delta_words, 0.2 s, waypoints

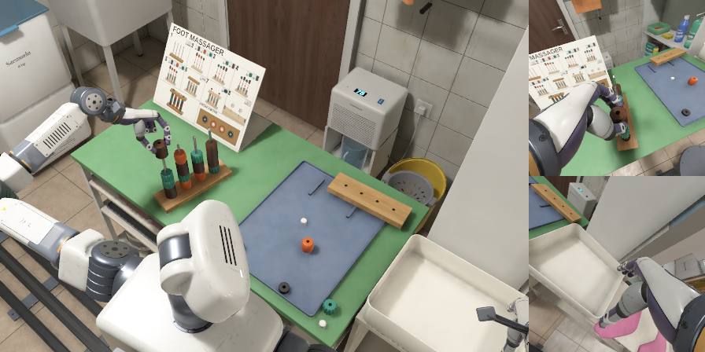R 485 914 371, 0 100 0, 48 0 88, 96, tips 15 -12 123, 21 106 124, 4 106 125, -13 107 122, -28 104 102. L -285 941 914, 35 89 -29, -65 1 -76, 28, tips 14 -25 124, 23 -67 125, 6 -69 125, -10 -43 56, -22 -42 51. Base. Camera 1186, 0 76 65, 100 0 0

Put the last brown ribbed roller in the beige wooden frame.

R right 0 L down 31 tipaway 0 close 14t501487497i499508498m500507498r500500500l500500500 B500500500
